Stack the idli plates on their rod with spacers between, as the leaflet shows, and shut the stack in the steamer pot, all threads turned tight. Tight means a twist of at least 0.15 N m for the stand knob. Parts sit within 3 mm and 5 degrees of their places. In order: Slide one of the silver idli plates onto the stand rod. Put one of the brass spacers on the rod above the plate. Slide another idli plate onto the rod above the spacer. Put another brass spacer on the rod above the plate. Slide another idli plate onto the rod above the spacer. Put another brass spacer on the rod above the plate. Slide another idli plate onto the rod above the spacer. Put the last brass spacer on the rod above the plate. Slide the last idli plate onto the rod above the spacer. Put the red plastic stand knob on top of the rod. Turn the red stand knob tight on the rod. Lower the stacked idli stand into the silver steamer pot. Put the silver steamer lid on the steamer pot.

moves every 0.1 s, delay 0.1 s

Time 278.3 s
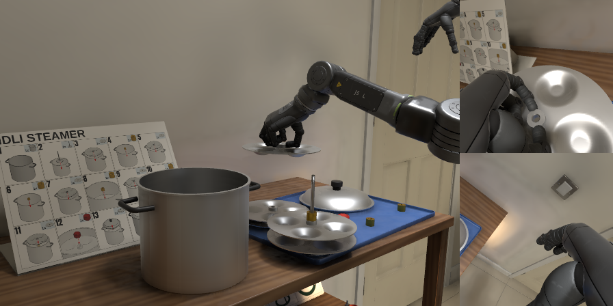C510 R648487593500600500435500576096t515488623i521606624m504606625r487607622l472604602e720479613 L532549530506594534598500482010t517470606i521436608m506455562r490458556l478458551e605528456

L518489446500504500500
L519496446500504500500
L518498447500504500500e533454454
L517502450500503499500t505485494i496516490
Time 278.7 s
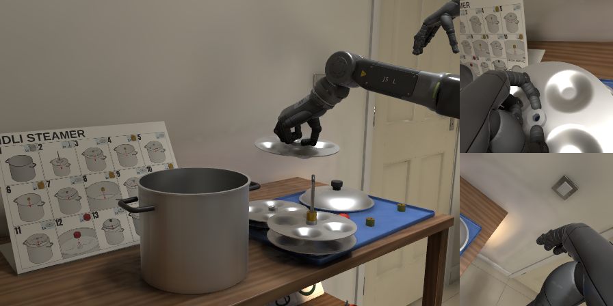C510 R648487592500600500435500576096t515488623i521606624m504606625r487607622l472604602e720479613 L540546509508594533597501476008t515469605i525436608m506455562r490457556l478458551e615515436

L515506455500503499500
L511508468
L507507479t504484492
L504504491500501500500
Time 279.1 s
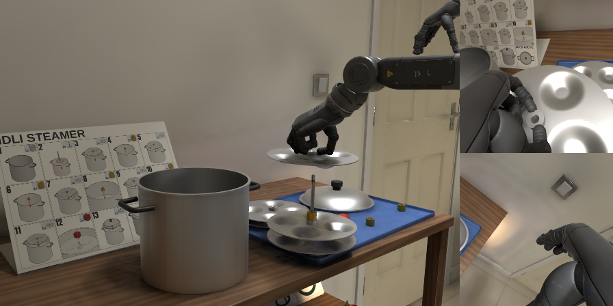C510 R649487592500600500435500576096t515488623i521606624m504606625r487607622l472604602e720479613 L545548494509594533596500473009t518470607i517436608m506455562r490457556l478458551e626501424

hold
hold
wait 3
L501499502
hold
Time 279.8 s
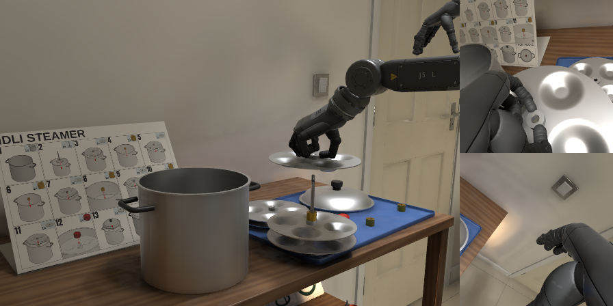C510 R649487592500600500435500576096t515488623i521606624m504606625r487607622l472604602e720479613 L545549492510594533596500472009t519470607i518436608m506455562r490457556l478458551e628500423

hold
hold
L501500500500498500500
L501502500500496500500
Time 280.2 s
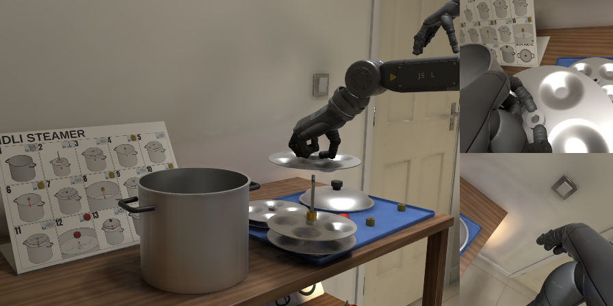C510 R649487593500600500435500576096t515488623i521606624m504606625r487607622l472604602e720479613 L545549493510594533596500472009t519470607i518436608m506455562r490457556l478458551e628500423

L501506500500493500500
L501508500500491500500
L501509500500490500500
L501508500500491500500
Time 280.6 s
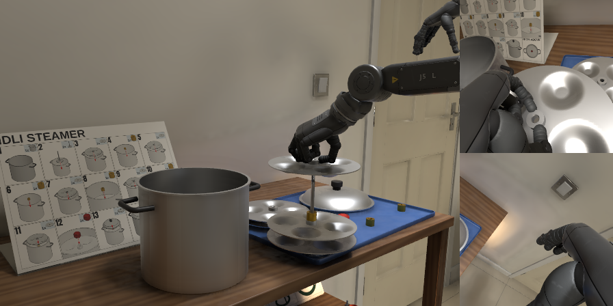C510 R649487592500600500435500576096t515488623i521606624m504606625r487607622l472604602e720479613 L545552493506594534598500482009t519470607i518436608m506455562r490457556l478458551e628499423

L502508501500493500500
L502508501500494501500
L502508501
L501508500
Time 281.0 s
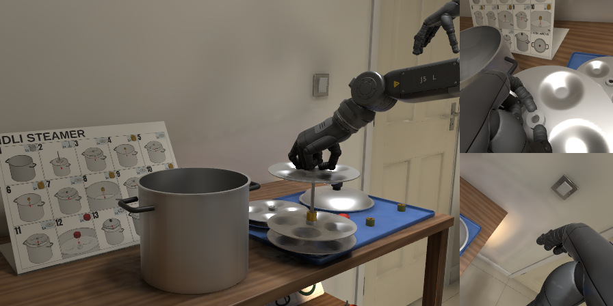C510 R649487593500600500435500576096t515488623i521606624m504606625r487607622l472604602e720479613 L545556493503594535600500492009t519470607i518436608m506455562r490457556l478458551e628497424

L501508500
L501510500
L501517500
L501525501
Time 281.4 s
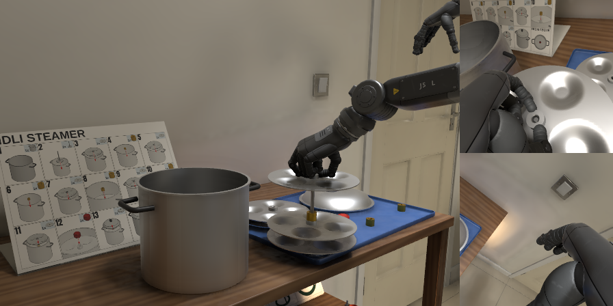C510 R649487592500600500435500576096t515488623i521606624m504606625r487607622l472604602e720479613 L545561493503594535600500492009t519470607i518436608m506455562r490457556l478458551e628498424

L501530501
L501532501
L501528500
L501523501
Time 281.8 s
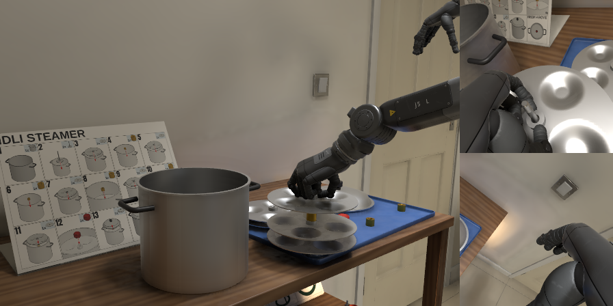C510 R649487592500600500435500576096t515488623i521606624m504606625r487607622l472604602e720479613 L545573493503594535600500492009t519470607i518436608m506455562r490457556l478458551e625500426

L501515501
L502509500
L501504500
hold
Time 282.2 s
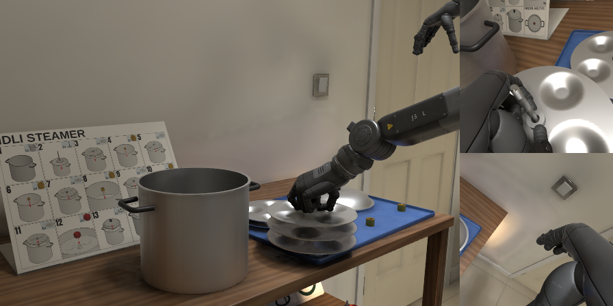C510 R649487592500600500435500576096t515488623i521606624m504606625r487607622l472604602e720479613 L545579493502594535600501492010t519470607i518436608m506455562r490457556l478458551e623503427

hold
hold
Lt501484492i503515492
L501499501
hold
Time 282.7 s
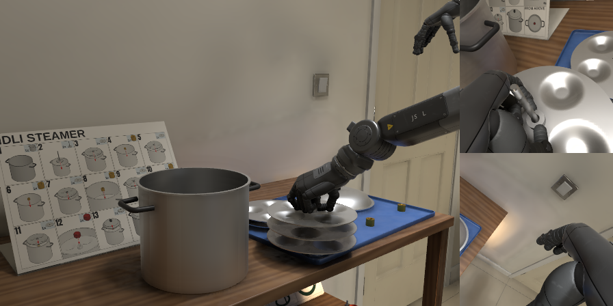C510 R649487592500600500435500576096t515488623i521606624m504606625r487607622l472604602e720479613 L545579493502594535600501492010t519470606i518436608m506455562r490457556l478458551e623503427

hold
hold
Lt501489495i501511494
Lt500497499i500504499
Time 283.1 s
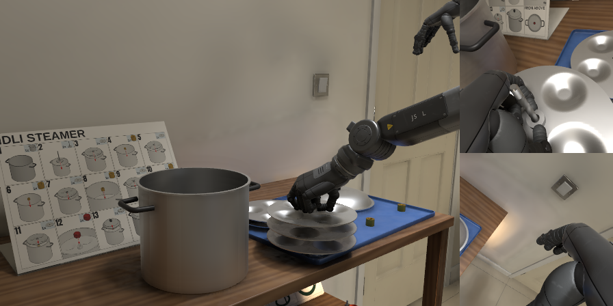C510 R649487592500600500435500576096t515488623i521606624m504606625r487607622l472604602e720479613 L545579493502594535600500492009t518470606i519436608m506455562r490457556l478458551e623503427

Lt500501500i500499500
Lt500502500
Lt500503500i500498500
Lt500503500i500498500
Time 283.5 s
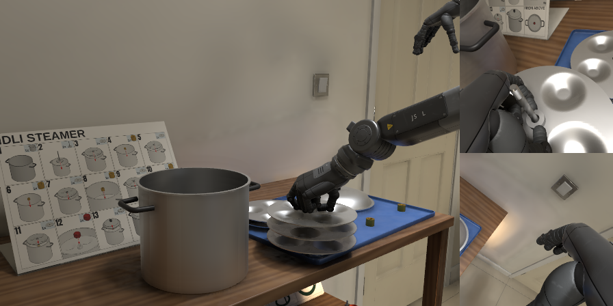C510 R649487592500600500435500576096t515488623i521606624m504606625r487607622l472604602e720479613 L545579493502594535600500492011t518471606i519435608m506455562r490457556l478458551e623503427

Lt500504500i500496500
Lt500502500
Li500498500
hold
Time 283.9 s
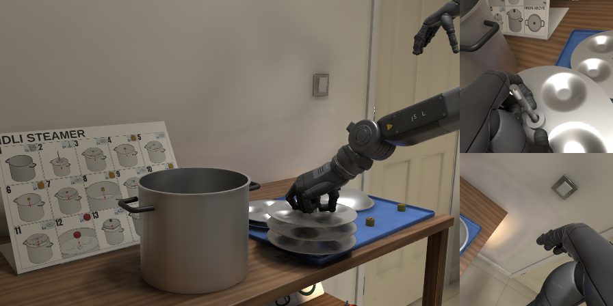C510 R649487593500600500435500576096t515488623i521606624m504606625r487607622l472604602e720479613 L545579493502594535600500492017t518475606i519431608m506455562r490457556l478458551e623503427

L501498499t499502500i499497500m500501503r500501502l500501501
L501495495m500501507r500503503l501503503
L500489490t499502500i499498499m500502507r500501505l501502505
L500477484500499500500i499500499m500500506r500501503
L499465482500498500500m500500505r500500502l500500502
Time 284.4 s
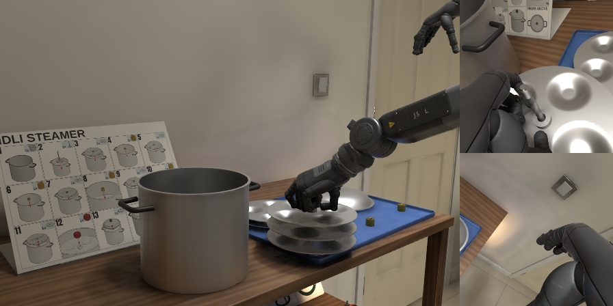C510 R649487593500600500435500576096t515488623i521606624m504606625r487607622l472604602e720479613 L545577490503594535600500492020t517478606i518428608m506457569r490459560l479461555e624501426

L500452487500495500500r500500502l500500502
L502445495500492500500m500500502r500500502
L504441501500490500500r500500502l500500502
L507446506500489500500r500500502l500500502
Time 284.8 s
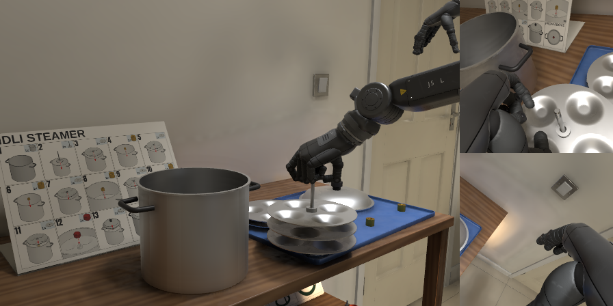C510 R649487592500600500435500576096t515488623i521606624m504606625r487607622l472604602e720479613 L545558485499594535600501500020t517478606i517429607m506457574r490459563l478461557e630494423

L515461513500487500500r500500502
L523482521499486500500r500500502l501500502
L531506528500487500500
L535522532500488500500r500501501
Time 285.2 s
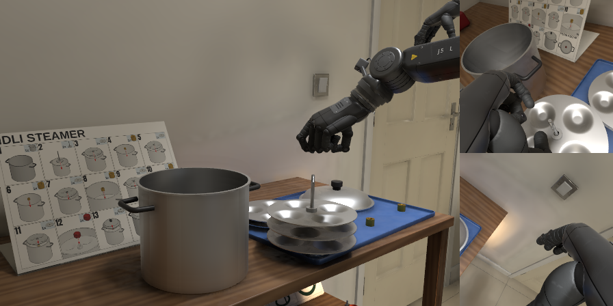C510 R649487592500600500435500576096t515488623i521606624m504606625r487607622l472604602e720479613 L551546491493594534598501518020t517478606i517429607m506457574r490459565l479461559e633488423

L537533533500489499500
L536536533500490499500
L537537534500490499500
L536535533500490500500
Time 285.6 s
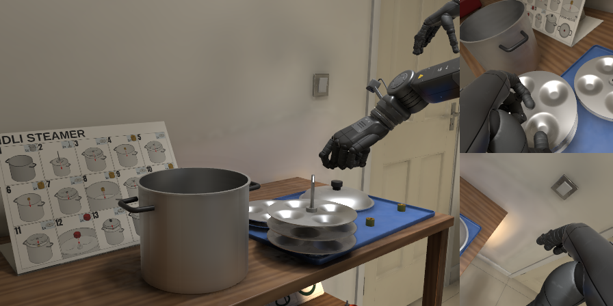C510 R649487592500600500435500576096t515488623i521606624m504606625r487607622l472604602e720479613 L564559504489594532595500532020t517478606i517429607m506457574r490460566l479461560e627493426

L537535532500490500500
L537536533500490500500
L537536533500490500500
L536536532500490500500
